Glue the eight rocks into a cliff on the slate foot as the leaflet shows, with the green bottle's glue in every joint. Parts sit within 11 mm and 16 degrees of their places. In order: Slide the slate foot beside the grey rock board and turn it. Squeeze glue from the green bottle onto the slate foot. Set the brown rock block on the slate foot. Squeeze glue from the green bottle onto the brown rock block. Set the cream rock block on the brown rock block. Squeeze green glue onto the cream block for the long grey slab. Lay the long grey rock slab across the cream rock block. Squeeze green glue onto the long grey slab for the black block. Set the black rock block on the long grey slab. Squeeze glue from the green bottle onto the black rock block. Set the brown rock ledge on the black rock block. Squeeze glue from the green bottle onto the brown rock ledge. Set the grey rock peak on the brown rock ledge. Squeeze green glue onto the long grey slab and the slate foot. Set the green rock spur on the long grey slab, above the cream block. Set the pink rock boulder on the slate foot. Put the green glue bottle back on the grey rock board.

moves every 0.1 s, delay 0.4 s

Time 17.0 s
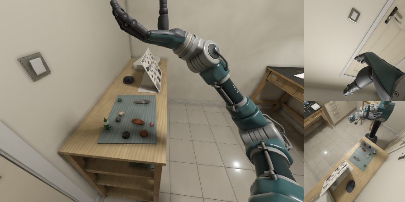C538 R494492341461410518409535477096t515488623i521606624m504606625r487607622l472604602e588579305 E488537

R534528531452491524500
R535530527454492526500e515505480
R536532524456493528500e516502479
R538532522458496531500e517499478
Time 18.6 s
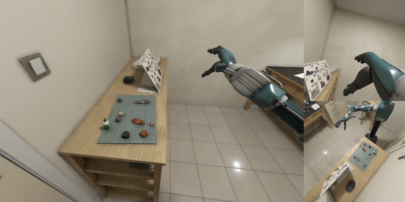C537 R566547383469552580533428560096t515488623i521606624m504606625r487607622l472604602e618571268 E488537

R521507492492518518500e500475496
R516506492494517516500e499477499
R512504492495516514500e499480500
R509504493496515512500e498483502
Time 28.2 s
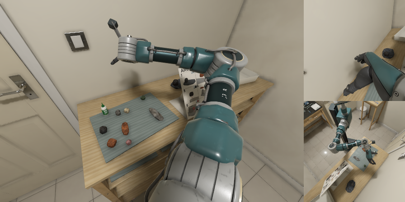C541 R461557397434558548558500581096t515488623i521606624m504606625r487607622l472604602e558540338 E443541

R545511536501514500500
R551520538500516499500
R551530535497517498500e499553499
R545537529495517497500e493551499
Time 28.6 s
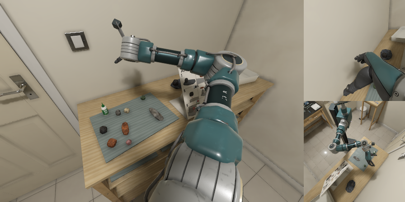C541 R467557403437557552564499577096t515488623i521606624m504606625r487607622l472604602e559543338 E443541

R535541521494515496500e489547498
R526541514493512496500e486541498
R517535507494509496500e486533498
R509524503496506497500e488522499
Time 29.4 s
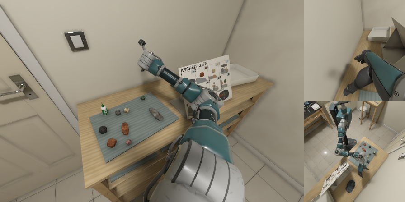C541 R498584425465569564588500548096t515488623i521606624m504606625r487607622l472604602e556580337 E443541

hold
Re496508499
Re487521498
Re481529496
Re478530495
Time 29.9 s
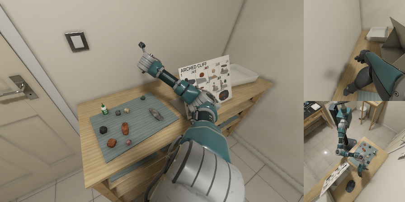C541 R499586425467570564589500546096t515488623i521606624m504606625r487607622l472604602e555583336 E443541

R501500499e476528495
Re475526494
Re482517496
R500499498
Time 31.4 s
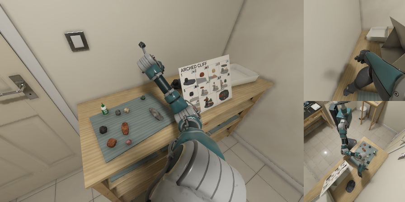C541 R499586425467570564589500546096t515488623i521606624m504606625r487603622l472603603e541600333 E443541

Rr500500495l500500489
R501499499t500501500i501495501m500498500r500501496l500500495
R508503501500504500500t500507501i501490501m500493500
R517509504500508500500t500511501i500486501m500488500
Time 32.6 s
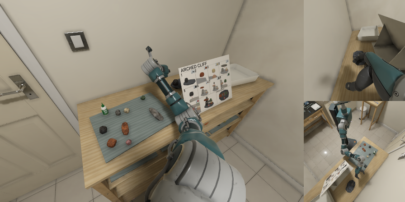C541 R512594430481569570596500526071t515504624i524590626m506590625r490540566l478539560e541602332 E443541

R530522509501517500500
R529522509501517500500
R525519507501514500500
R520514505501511500500
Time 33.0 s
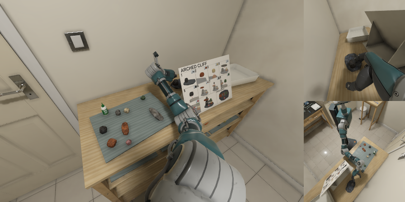C541 R527604435498568573600500502068t515505624i524588626m506588625r490540566l478539560e540603332 E443541

R512508502501507500500
hold
hold
hold
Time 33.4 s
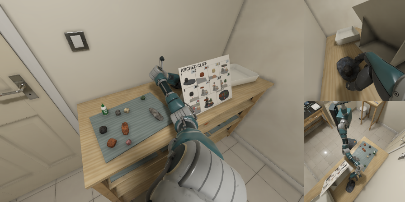C541 R539613439515567573598500479068t515505624i524588626m506588625r490540566l478539560e536601334 E443541

R503503503t500502500i500499500m500498500
R506507507t500504500
R507508509t501516500i500493500m500493499r500500498l501501498
R507509509t500503500i500499500m500499500r500500499l501500500
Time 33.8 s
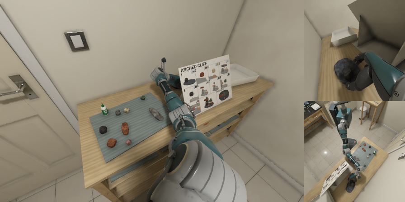C541 R543615440520566572596501473068t515505624i524588626m506588625r490540566l478539560e534600335 E443541

R506509509t500498500i500499500r500500501
R505509509r500500501
R504508507
R502506504
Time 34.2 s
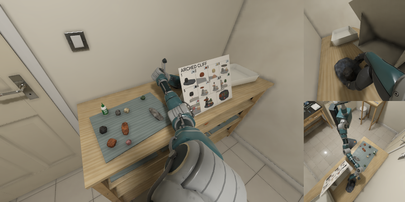C541 R544618444520566572596500473060t515510624i524586626m506585625r490540566l478539559e533599336 E443541

R501502501
hold
R501499498
Rt500503500i500498500m500497500
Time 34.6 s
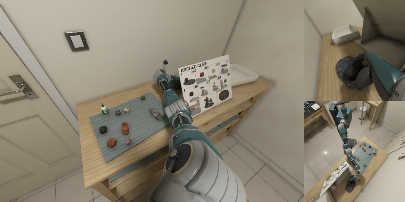C541 R546622448520566572596500473061t515509624i524585626m506586625r490540566l479539560e529595338 E443541

Rt500505500i500496500m500495500
Rt500505500i500496500
Rt500505500i500495500m500495500
Rt500504500i500495500m500495500
Rt500504500i500495500m500495500
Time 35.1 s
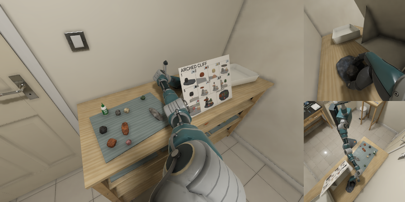C541 R547623449520566572596500473061t515509624i524585626m506585625r490540566l479539560e528594339 E443541

Rt500504500i500495500m500495500
Rt500499500i500495500m500495500
Ri500494500m500495500
Ri500494500m501500500
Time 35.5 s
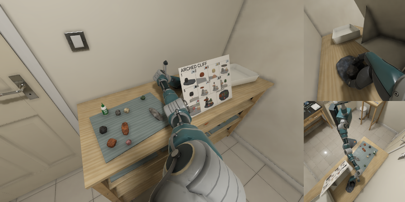C541 R547623449520566572596500473049t515515624i524579626m506579625r490540566l479539560e528594339 E443541

Ri500494500
Rt500501500i500499500m500499500
Rt500515498i499493498m499492498r500500498l500500499
Rt502528494i498487496m499486496r500500497l500500497
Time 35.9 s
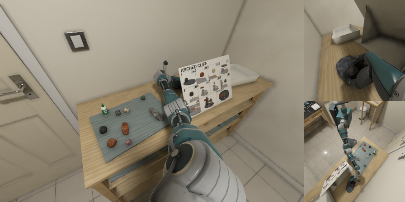C541 R547623449520566572596500473043t515515625i524572626m506574626r490540566l479539560e528594339 E443541

Rt502527494r500500497l501500497
Rt502528493i499485496m500486495r500500497
Rr500500497l501501497
Rt501529493m500485495r500500497
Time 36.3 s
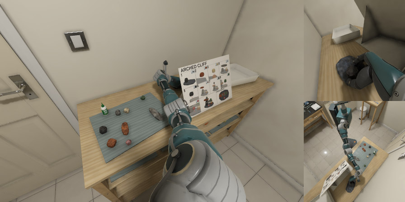C541 R547623449520566572596500473039t515516624i524569625m506572625r490540565l479539559e528594339 E443541

Rt502531492i498484496m499484495r500500497l500500498
R499498497t502536488i497481494m499482493r500500497l500500498
R496498496t502537488m499481493l500500498
R492498494500501500500r500501498l500501498
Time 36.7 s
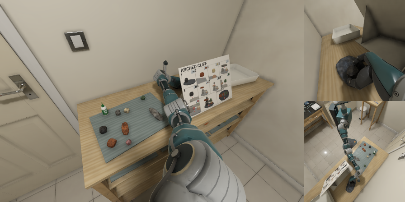C541 R547623449520566572596500473037t516518624i524568625m507572625r490540562l479539555e528594339 E443541

R486498492500502500500r500501498
R480498490500503500500
R477498488500503500500
R476498488500504500500t503536488r499501499l500501499
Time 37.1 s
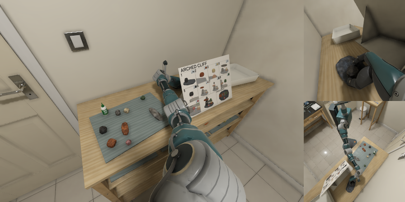C541 R546623449520566572596500473037t516518624i524569626m507572625r490540558l479540553e528594339 E443541

R476498488500504500500
R477499488500503500500
R477499488500503500500r500502499
R477498488500504499500
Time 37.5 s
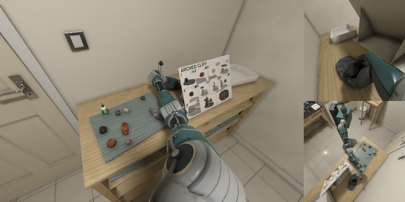C541 R538623445523567571595501469037t515518624i524569626m507572625r490541557l479540552e524596338 E443541

R476499488500504500500
R477499488500503500500
R478499488500503500500
R480499489500503500500
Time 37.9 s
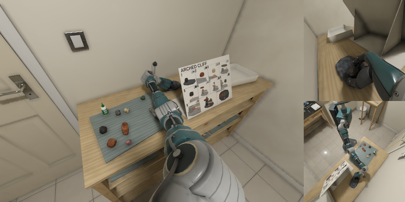C541 R528623441527567569593500464037t516518624i524569626m507572625r490542556l478541551e518597338 E443541

R484499491500502500500
R489499493500502500500t502528493i498485496m499485495
R495498495500501500500t500510499i499495499m500495499
Rt500499500i500501500m500501500
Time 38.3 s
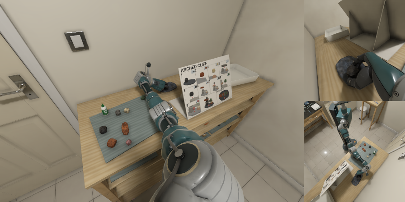C541 R519623437531566568591500459037t516518624i524569626m507572625r490543556l478541551e511597337 E443541

R500499498t500499500i500501500
Rt500499500i500502500m500502500
Rt500498500i500502500m500502500
Rt500496499i500507499m500505499r500499501l500499501
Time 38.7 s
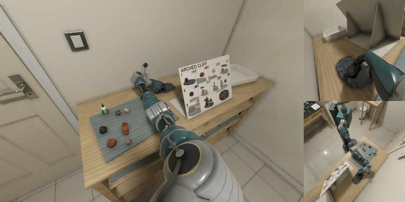C541 R515623435532566567590500457038t516517625i524569626m507572626r490543556l478541551e508597337 E443541

Rt500492499i500512499m500510499r500499502l501498503
Rt499490500i500514500m500512500r500498506l501498505
Rt499493500r500499504
Rt500497500r500497504
Rr500498503l500500502
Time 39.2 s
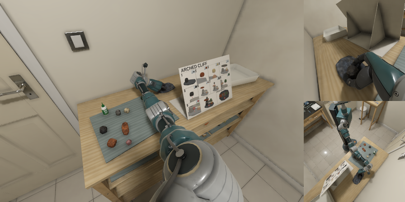C541 R515623435532567567590500457045t516514624i524573626m507576626r490543556l478541551e508597337 E443541

Rr500499503
Rr500500502l500500502
Rr500500502l500500502
Rr500501502
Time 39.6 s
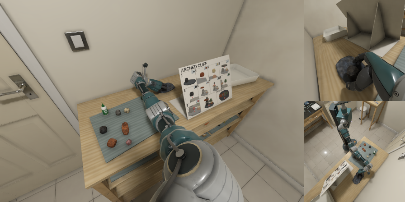C541 R515623435532567567590500457067t515506624i524587626m507588626r490539562l479539556e508597337 E443541

Rl500500502
R501498498500499500500
R502498498498493500500
R503497498495486500500
R503496498494482500500e530514494
R503496498493481500500
R503497499493480500500
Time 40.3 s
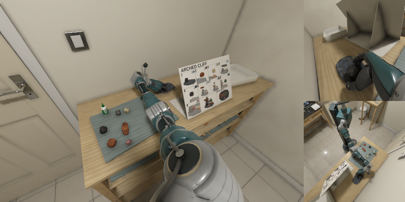C541 R515623435532567567590500457067t515506624i524587626m507588626r490540566l478539560e508597337 E443541

R502498499493480500500
R502498499493480500500
R502498499493480500500
R503498500493480500500
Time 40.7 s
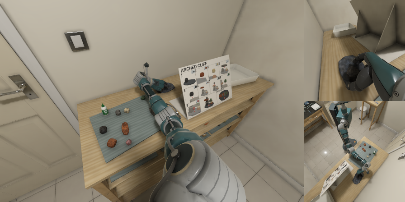C541 R515622435516573567598497480067t515506624i524587626m507588626r490540566l478539560e520603334 E443541

R503499500493480500500
R502499500494480500500
R502500499494481500500e521495498
R502500500494483500500
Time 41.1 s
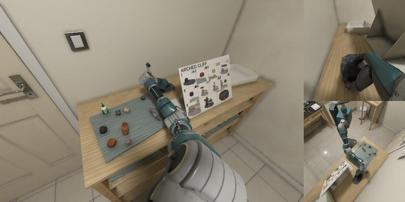C541 R515623435497580561599496510067t515506624i524587626m507588626r490540566l478539560e531606332 E443541

R502500500495486500500t500505501i500499500m500497500
R501500499497492500500t500507501i500496500m500495500
hold
Ri500496500m500495500
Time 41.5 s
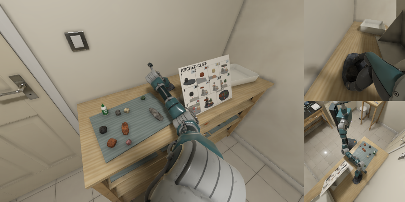C541 R515623435481585549592498539067t515506624i524587626m507588626r490540566l478539560e540605330 E443541

Rt499503500i500496500m500494500
Ri500495500m500494500
Rt500503500i500495500m500494500
Rt500504500i500495500m500494500
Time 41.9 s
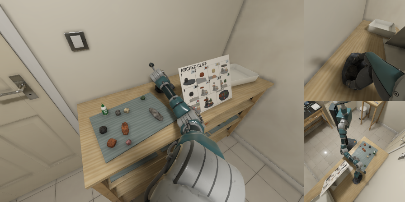C541 R515624435475588541586500551057t516511625i524584626m507584626r490540566l478539560e543604330 E443541

Ri500494500m500494500
Rt500499499i500494499m500499499
Ri500494499
Ri500494500
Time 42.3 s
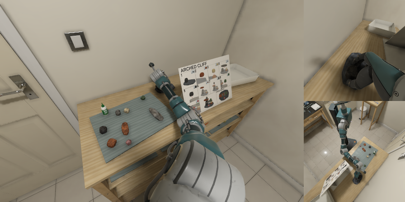C541 R515624435475587542586500551049t515514625i524579626m507577626r490540566l478539560e543604330 E443541

Rt500509499i499498500m499495499l501500499
Rt502523496i499491498m499488497r500500497l501500497
Rt503536491i498484495m499482494
Rt503537490i498482495m499481494r500500497l501500497
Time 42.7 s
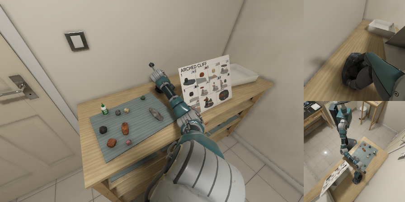C541 R515624435475588542586500551046t515513624i524572625m507575625r490540566l478539560e543604330 E443541

Rt504537489i498481494m499480493r500500497l501500497
Rr500500497
Rr500500497l500500498
Rr500500497l500500498
hold
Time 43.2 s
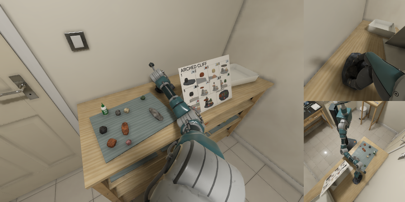C541 R515624435475587542586500551041t514517624i524571625m506573625r490540563l479539557e543604330 E443541

Rr500501498l500501498
R500499498500504500500
R500499498500508500500
R499499498501511500500r499501499l500501499
R499500498501513500500
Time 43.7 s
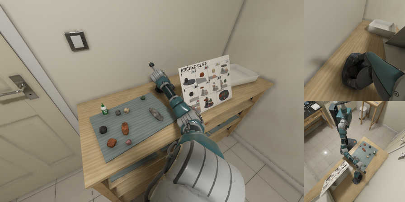C541 R515624435475588541586501551040t515517624i524571625m506573625r491540559l479539553e543604330 E443541

R499500497500513500500
R499500497500513499500i496481495r500501499l500501499
R499500497500513499500
R499500497500513500500
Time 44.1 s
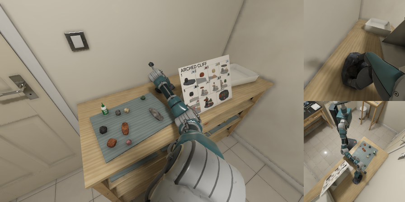C541 R515623435479587544591501542039t514517624i525571625m505572625r490541557l479540552e540604331 E443541

R499501497500513500500
R499501497499513500500t508535489i497479494r500501499
R499501497499514500500
R499501497500514500500
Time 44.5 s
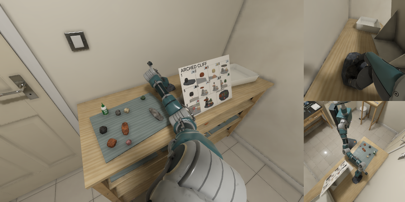C541 R515623435488587547597500525039t512518624i524571626m505573625r490542556l478542551e534603333 E443541

R499501497500514500500t510535489
R499501497500513500500
R499502497500513500500
R499502498499514500500
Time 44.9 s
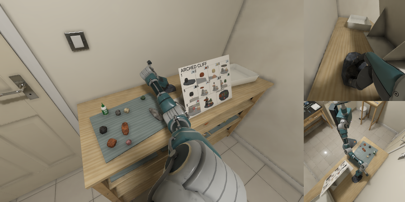C541 R515623434496588548600501507039t511518624i524571626m505573626r490543556l478542551e526601335 E443541

R499502497499514500500t511535489
R499502497500513500500
R499502497500512500500
R499502497499511500500t509527494i497484496m500485495
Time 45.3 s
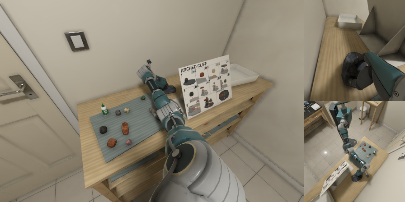C541 R515623434505587549599501489039t511518624i524571626m506573626r490543555l478542551e519598338 E443541

R500502497499507500500t503509499i499495499m500495499
R500502497t500499500i500501500m500501500
Rt499499500i500501500m500502500
Rt499498500i500501500m500503500
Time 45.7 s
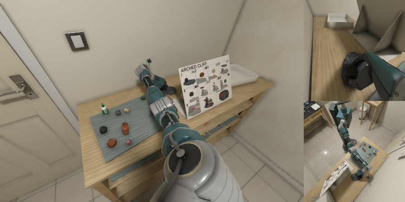C541 R515623434514587547596500471039t511518624i524571626m506573626r490543555l478542551e512592340 E443541

Rt500498500i500501500m500503500
Rt501495500i500506500m500505500r500499502l500499501
Rt502492500i499512499m500510500
Rt503491500i499513499m500511499r500499505l501498505
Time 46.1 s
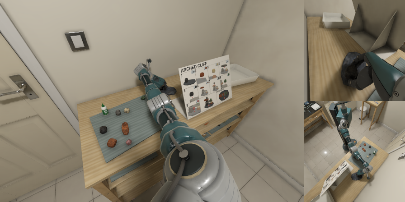C541 R515623434517588545594500466043t512516624i525574626m506574626r490543555l478542551e509588341 E443541

Rt502494500i499508499m500507499r500499504l501499504
Rt502498500m500503500r500499507l501499506
hold
Ri500499500r500499504l500499504
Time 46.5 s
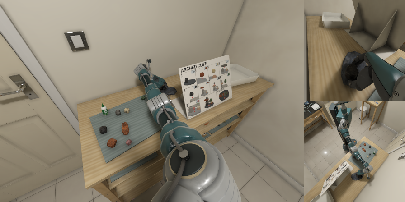C541 R515624434517588545594500465054t512511624i525580626m506580626r490542557l478541551e509588341 E443541

Rr500500502l500500502
Rl500500501
hold
hold
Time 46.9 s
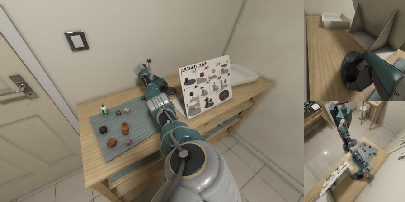C541 R515624434517588545594500465067t515506624i524588625m506588625r490541564l479539558e509588341 E443541

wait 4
R503498498501492500500
R504497498502484500500
R504497498502480501500
R503497499501478501500e535519490
R503497499501477500500
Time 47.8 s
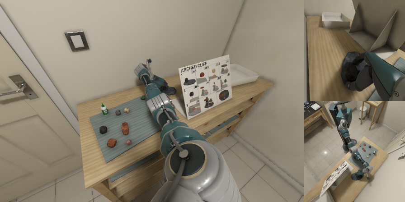C541 R515623434516588545594500467066t515506624i524587625m506588625r490540566l479539560e509588341 E443541

R503498499502477500500
R502499499502477500500
R503500500502478500500
R503500500502478501500
